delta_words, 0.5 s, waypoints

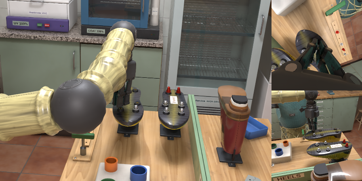R -22 574 1227, 0 100 0, -67 0 75, 8. Camera 763, 2 40 92, 100 -5 0

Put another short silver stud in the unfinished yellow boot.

R down 10 away 1 close 3
